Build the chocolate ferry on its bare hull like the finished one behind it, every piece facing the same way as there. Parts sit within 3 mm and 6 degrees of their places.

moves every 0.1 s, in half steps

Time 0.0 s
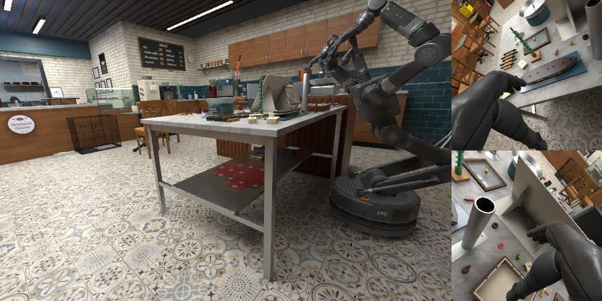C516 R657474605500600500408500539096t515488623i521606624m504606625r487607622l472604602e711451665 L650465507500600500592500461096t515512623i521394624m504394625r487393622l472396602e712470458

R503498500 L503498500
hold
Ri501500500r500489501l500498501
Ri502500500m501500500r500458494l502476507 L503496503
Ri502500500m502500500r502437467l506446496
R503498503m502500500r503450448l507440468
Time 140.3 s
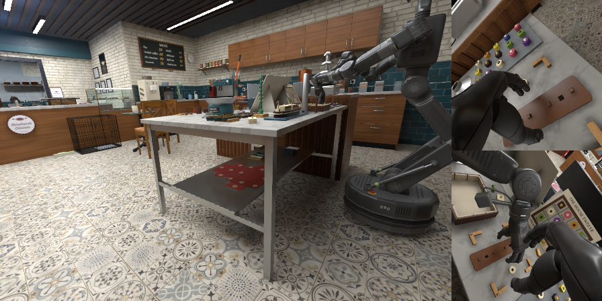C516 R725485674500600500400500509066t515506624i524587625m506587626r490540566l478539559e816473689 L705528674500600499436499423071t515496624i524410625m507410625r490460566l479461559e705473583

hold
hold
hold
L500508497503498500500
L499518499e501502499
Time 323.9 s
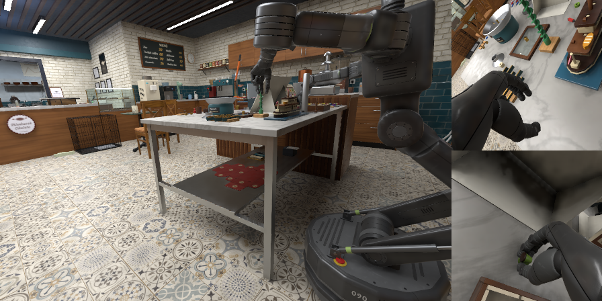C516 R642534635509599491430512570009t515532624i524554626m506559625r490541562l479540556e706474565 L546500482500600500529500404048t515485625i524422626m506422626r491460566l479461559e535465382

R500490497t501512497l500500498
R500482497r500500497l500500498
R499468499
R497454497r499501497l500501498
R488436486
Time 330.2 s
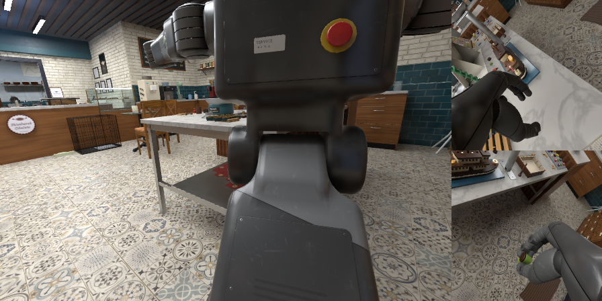C516 R648469439496599488531512594009t515532625i524554626m506559625r490543556l478542551e673455360 L538500471500600500420500440048t515485625i524422626m506422626r491460566l479461559e442464445

B486559434
B487555439
R503500500t501513496i498494498 B487552442
B488547448
B489543452
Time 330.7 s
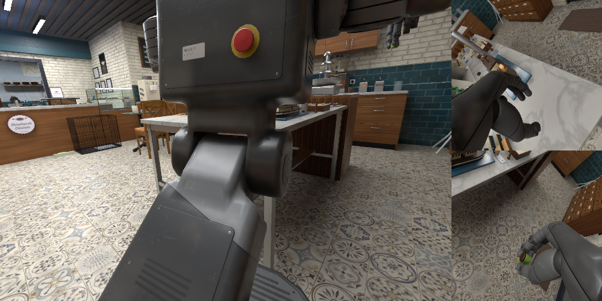C516 R636469416494599489550512586009t515533624i524555626m506559625r490543556l478542551e643455333 L536500471500600500409500458048t515485625i524422626m506422626r491460566l479461559e436464467

B490538457
B491533463
B492528469
B494522475
B495516482
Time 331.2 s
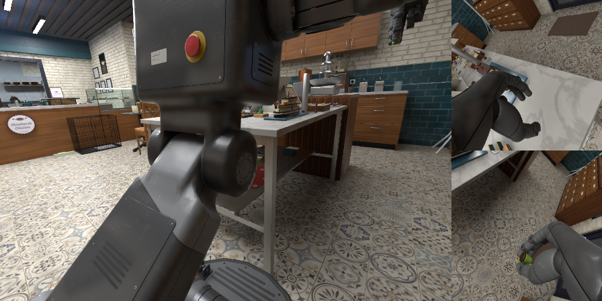C516 R628469404493599490560512579009t515533624i524555626m506559625r490543556l478542551e623455320 L534500471500600500405500469048t515485625i524422626m506422626r491460566l479461559e435464480

B497511488
B498505494
B500504499
B502509503
B504519507
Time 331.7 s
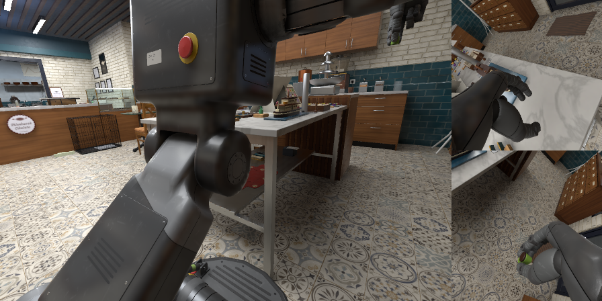C516 R626470404492599491561512578009t515533624i524555626m506559625r490543556l478542551e618455320 L533500472500600501404500470048t515485625i524422626m506422626r491460566l479461559e434464483

B505529510
B507538513
B509545515
B510552518
B510557520
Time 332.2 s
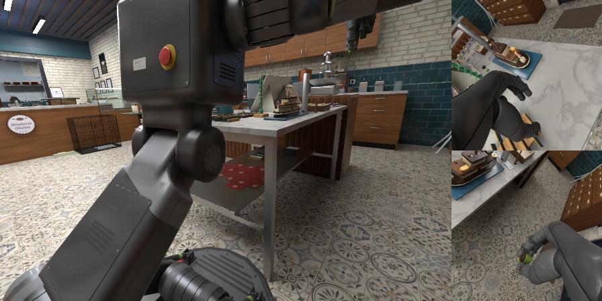C516 R607470430493599490557512582009t515533624i524555626m506559625r490543556l478542551e606455342 L511500493500600500406500465048t515485625i524422626m506422626r491460566l479461559e413464495

B511562521
B512566522
B513570524
B512571525
B512571525
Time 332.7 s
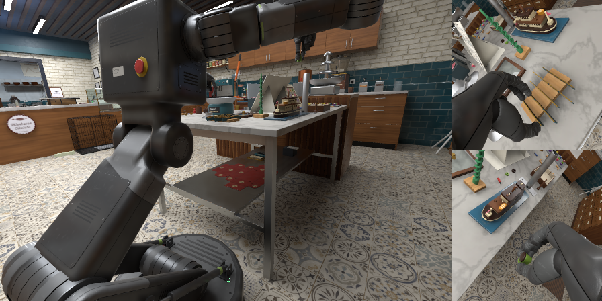C516 R575470466494599489549512586009t515533624i524555626m506559625r490543556l478542551e582455378 L474500521500600500410500457048t515485625i524422626m506422626r491460566l479461559e378464515

B512569524
B512566523
B512563521
B511558520
B510554518
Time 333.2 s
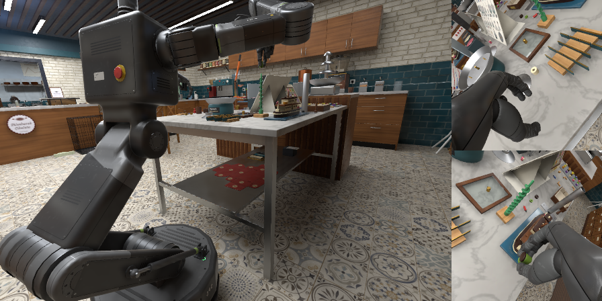C516 R543469498495599489542512590009t515533624i524555626m506559625r490543556l478542551e556455411 L437500544500600500413500450048t515485625i524422626m506422626r491460566l479461559e341464531

B508546516
B507539513
B506531511
B504522508
B502512504
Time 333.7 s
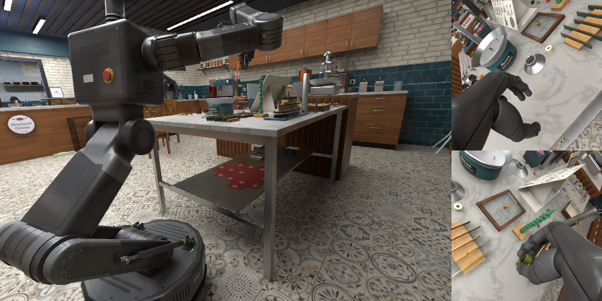C516 R525469513496599488539512591009t515533624i524555626m506559625r490543556l478542551e541455428 L418500555500600500415500447048t515485625i524422626m506422626r491460566l479461559e320464538

hold
hold
hold
hold
hold
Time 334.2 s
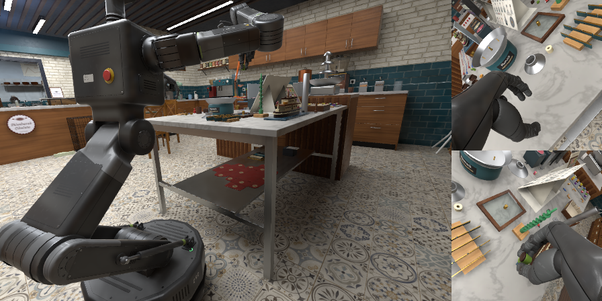C516 R526470512495599489539512591009t515533624i524555626m506559625r490543556l478542551e540455429 L418500554500600500415500447048t515485625i524422626m506422626r491460566l479461559e319464538

hold
hold
hold
hold
B507497497
B519492491
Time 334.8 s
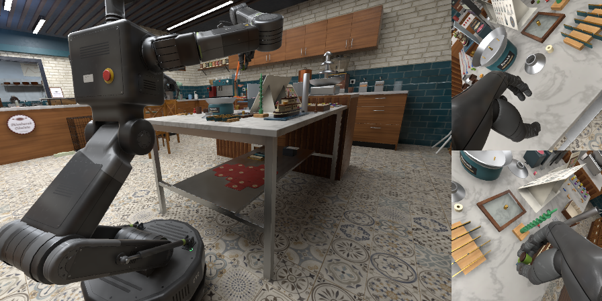C516 R526469512495599489539512591009t515533624i524555626m506559625r490543556l478542551e541455429 L419500554500600501415500447048t515485625i524422626m506422626r491460566l479461559e320464539

B531488486
B534487485
B526490488
hold
hold
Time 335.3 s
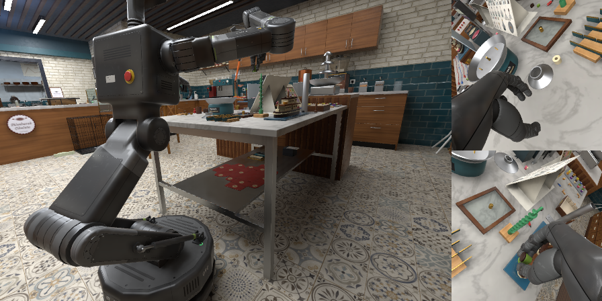C516 R541471519494599488543514589009t515533624i524555626m506559625r490543556l478542551e550455434 L436501566499600499413499451048t515485625i524422626m506422626r491460566l479461559e335464553

hold
hold
hold
hold
hold
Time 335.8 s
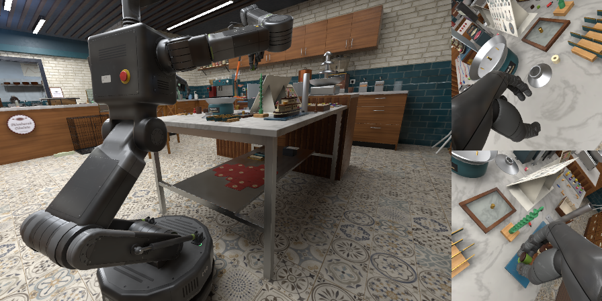C516 R539470517495599489543512590009t515533624i524555626m506559625r490543556l478542551e549455433 L433500564500600500413500450048t515485625i524422626m506422626r491460566l479461559e334464552

Rt500512496m500495498
hold
hold
hold
R506502503500508500500
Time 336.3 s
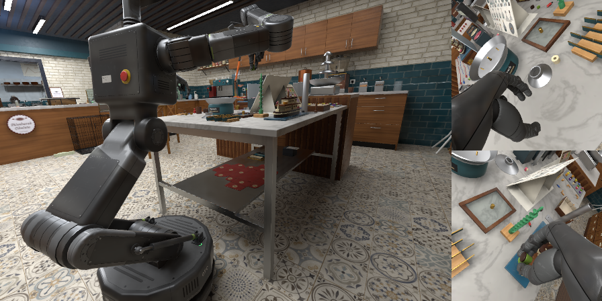C516 R539469517495599489543512590009t515533624i524555626m507559625r490543556l478542551e550455433 L433500564500600500413500450048t515485625i524422626m506422626r491460566l479461559e334464552

R514506503500516500500
R527512504500532500500
R538518507500544500500
R548524511500556500500
R554528511500562500500
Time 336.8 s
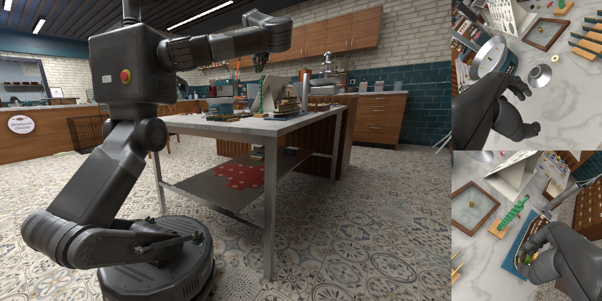C516 R546473519491599491567513573009t515533624i524555626m507559625r490543556l478542551e550455435 L433500564500600500413500450048t515485625i524422626m506422626r491460566l479461559e334464552

R557528510499564499500
R557528510500564497500
R557528510500564497500e496496535
R555528512501564499500e495494537
R557526510500566500500t502512497m499493498
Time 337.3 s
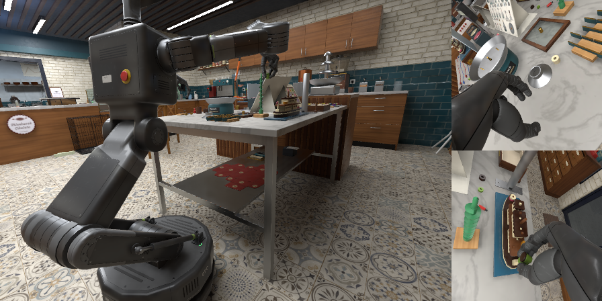C516 R561481523488599497595512527009t515533624i524555626m507559625r490543556l478542551e549455443 L433500564500600500413500450048t515485625i524422626m506422626r491460566l479461559e334464552

R557528510500566500500
R555528512500564500500
R555528512499564499500
R554528511499564499500
R554528511500564497500
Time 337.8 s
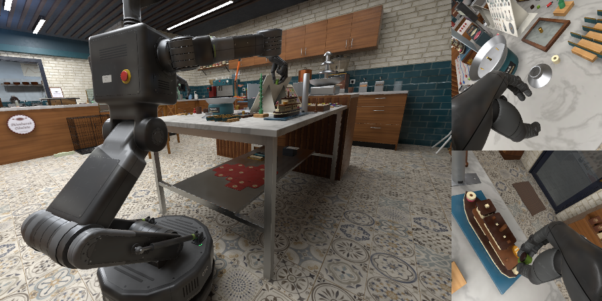C516 R575489527487599503595513471009t515533625i524555626m506558626r490543556l478542551e546457456 L433500564500600500413500450048t515485625i524422626m506422626r491460566l479461559e334464552

R552532509501564499500
R547534509501562499500
R535536507500554500500
R524534504499544499500
R513532501500526497500
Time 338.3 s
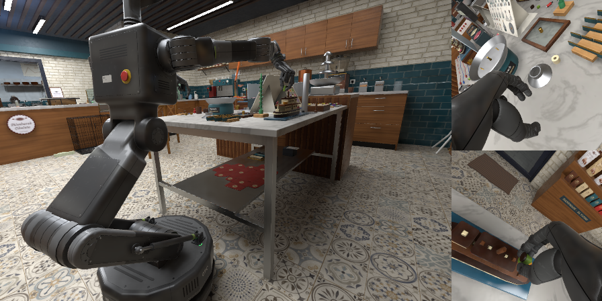C516 R586498529490599508570513430009t515533625i524555626m506558626r490543556l478542551e538459473 L433500564500600500413500450048t515485625i524422626m506422626r491460566l479461559e334464552

R506530500
R501518499
R500506497500500500500
hold
hold
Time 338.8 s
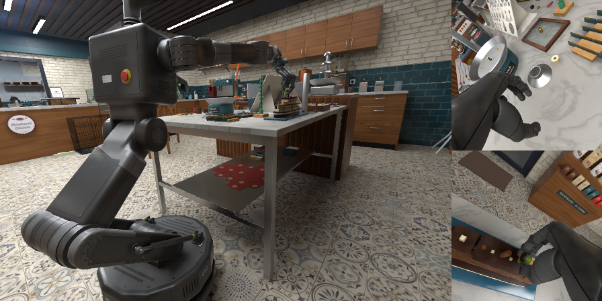C516 R587502530492599509567512427009t515533625i524555626m506558626r490543556l478542551e538461474 L433500564500600500413500450048t515485625i524422626m506422626r491460566l479461559e334464552

hold
hold
hold
R496502499499494501500
R494506497499490501500e506498494
R494508497499490501500
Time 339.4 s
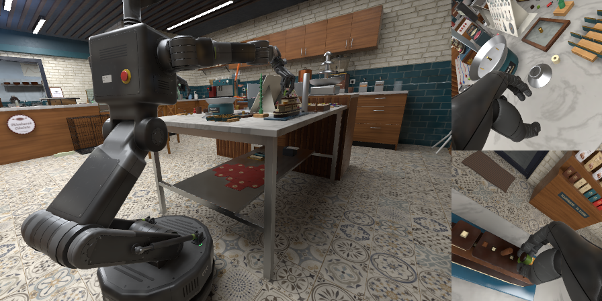C516 R587503530491599508570512430009t515533625i524555626m506558626r490543556l478542551e538461473 L433500564500600500413500450048t515485625i524422626m506422626r491460566l479461559e334464552

R496506496t500512496i499494498m500494496
R497508497
R497508500t500510497i499495498m500495497
R497506500t500508498i499496499m500495498
R497508500t500509498
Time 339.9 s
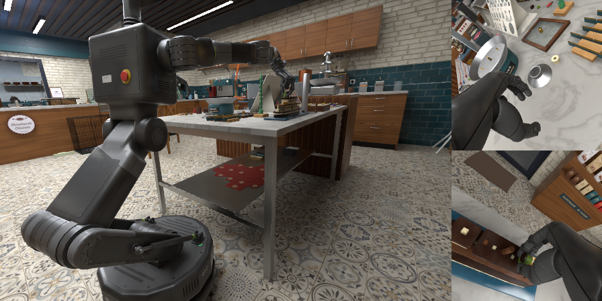C516 R586505530490599507571512430009t515533624i525554626m506559625r490543556l478542551e539462472 L433500564500600500413500450048t515485625i524422626m506422626r491460566l479461559e334464552

R499508499t501510497i498495498m500494497
R499502499t501508498i499496499m500494498
Rt501509498
Rt501511497i499496499
Rt501512496i498495498m500493497
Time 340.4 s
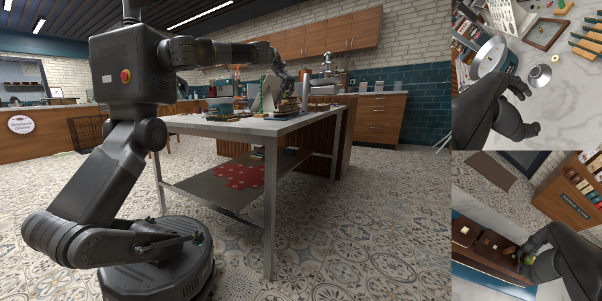C516 R586506530490599507571512430009t515532625i525554626m506559625r490543556l478542551e539462472 L433500564500600500413500450048t515485625i524422626m506422626r491460566l479461559e334464552

hold
R499500499499504501500
R497500497499508501500
hold
hold
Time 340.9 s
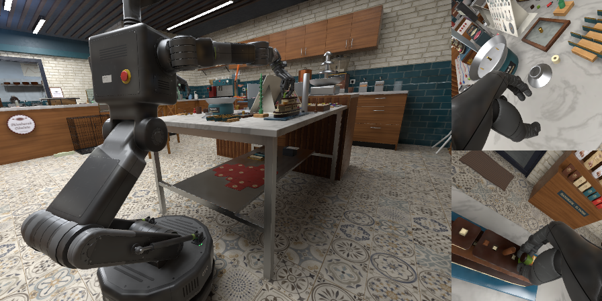C516 R586506530490599507568512428009t515533624i524554626m506559625r490543556l478542551e538462474 L433500564500600500413500450048t515485625i524422626m506422626r491460566l479461559e334464552

R497498497t501510497i499496498m500494497 L483496503500496500500
Rt500504499i500499499m500498499 L465492510500490500500
Rt500499500i500501500m500501500 L437488522500478500500
Rt500499500i500501500m500501500 L416486530500472500500
R499496499t500498500i500502500m500502500 L409488531500470500500
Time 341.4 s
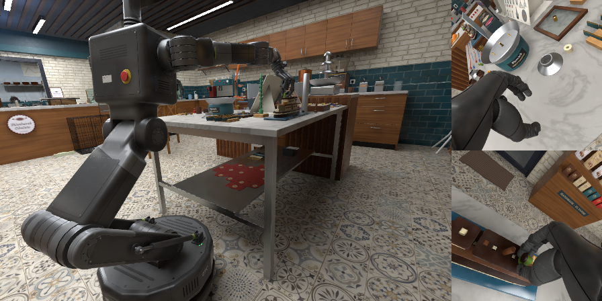C516 R586506530490599507568512428012t514531624i525555626m506561625r490543556l478542551e538462474 L420498568500600500422500438048t515485625i524422626m506422626r491460566l479461559e325464547

Rt500498500i500503500m500502500 L416492530500472500500
R499488499t500495500i500507500m500505500r500500501l500500501 L442504519500482500500
R499478499t501491500i499515500m500510500r500500503l500499503 L468514510500490500500
R499462499t501487500i499519500m500514500r500499504l501497504 L487514502
R494450497501498499500t500485500i499519500m500515500r500498506l500499504
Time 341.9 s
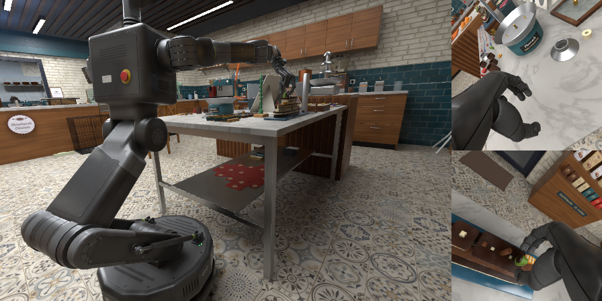C516 R586501530490599507568512428039t515519624i524573626m506574626r490542559l478540554e537461475 L410500572500600500429500429048t515485625i524422626m506422626r491460566l479461559e315466540

R472438500501488499500t500490500i500511500r500499504l500499502 L499498499
R442438502500476497500t500496500r500501503l500500502
R408464506497468497500r500500502e521476453
R387500507497466497500r500500502l501500502e519480454
R376524507497464497500e514478463
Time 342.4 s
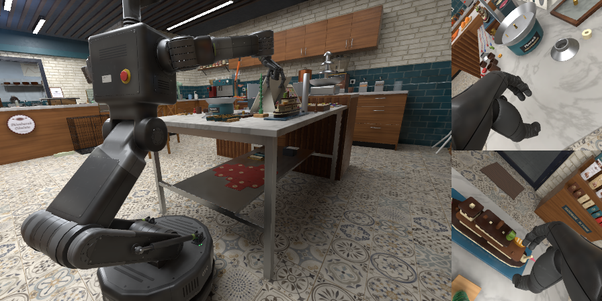C516 R567494531492600504583509445053t515512624i524580626m506581625r490541564l479539557e541455466 L409500572500600500429500429048t515485625i524422626m506422626r491460566l479461559e315466540

R374534509499464499500r500500502l500500502e504468476 Le501498501
R376534513499464499500r500499501l500500502e493452493
R374536517499464499500r500499501e480446512 Le499494499
R376536524499464499500e476464530
R377536531499466499500e475486543
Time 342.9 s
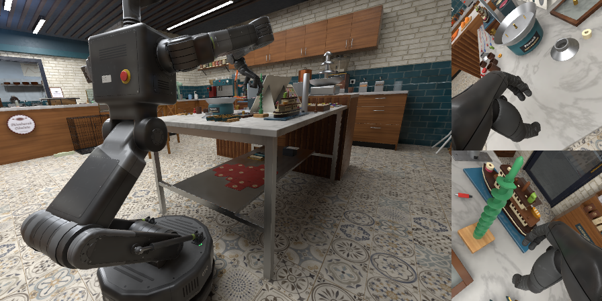C516 R537503535494600501596506473053t515512624i524580626m506581625r490540566l479539559e539445465 L409500572500600500429500429048t515485625i524422626m506422626r491460566l479461559e315465540

R383534540500466497500e471500556
R385536547500464497500e464508566
R390534552500464497500e457508570
R391534558501464499500e450512574
R395532562503464497500e444510572
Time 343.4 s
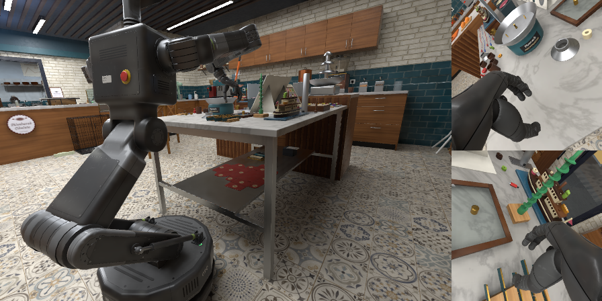C516 R509512547497600499600503503053t515512624i524580626m506581625r490540566l479539559e530446481 L409500572500600500429500429048t515485625i524422626m506422626r491460566l479461559e315465540

R398534565503464497500
R402532566503464497500
R408534564501466499500
R424536552501472499500
R444540538501478499500
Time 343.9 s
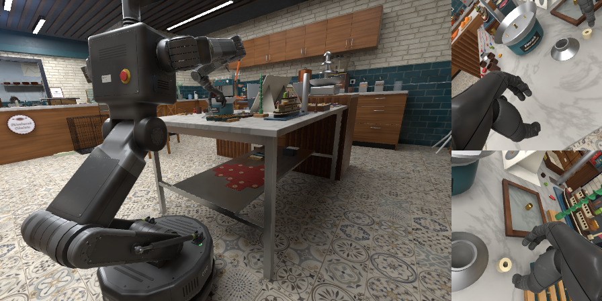C516 R486521562500600499595501531053t515512624i524580626m506581625r490540566l479539559e514452496 L409500572500600500429500429048t515485625i524422626m506422626r491460566l479461559e315465540

R471538519501486499500
R487530507503492500500
hold
R500504497
hold
hold
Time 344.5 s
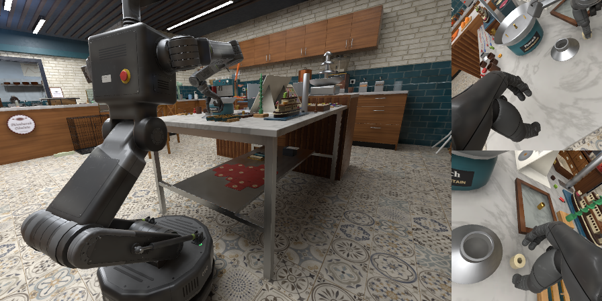C516 R483526564500600500594500535053t515512624i524580626m506581625r490540566l479539559e512456499 L409500572500600500429500429048t515485625i524422626m506422626r491460566l479461559e315465540

hold
hold
R504498496
hold
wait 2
R504508496t500503500i500497500m500497500
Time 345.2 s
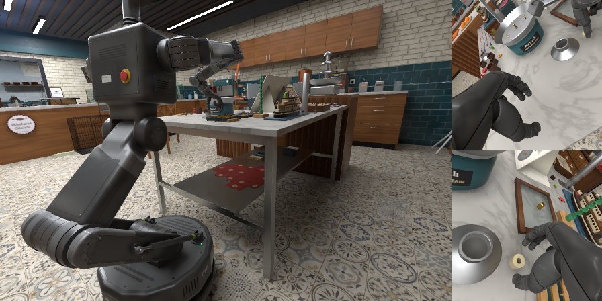C516 R483526564500600500594500535053t515512624i524580626m506581625r490540566l479539559e512456499 L409500572500600500429500429048t515485625i524422626m506422626r491460566l479461559e315465540

R504518493t500505500i500495500m500495500
R504528493t500505500i500495500m500495500
R503528497t500505500i500494500m500495500
R503524497t500504500i500494500m500495500
R500518497t500504500i500494500m500495500
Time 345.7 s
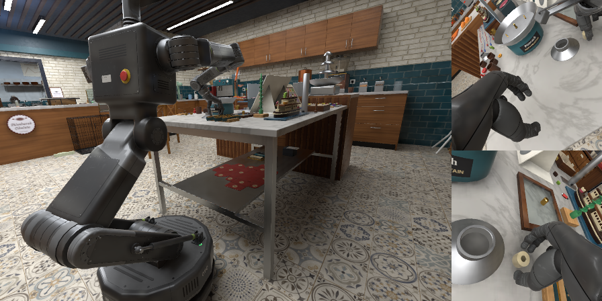C516 R484533563500600500594500535039t515519625i524572626m506574625r490540566l479539559e512460499 L409500572500600500429500429048t515485625i524422626m506422626r491460566l479461559e315465540

R500508497500500500500t500504500i500494500m500495500
Rt500505500i500494500m500495500
Rt500505500i500494500m500495500
Rt500505500i500494500m500495500
Rt500505500i500494500m500495500
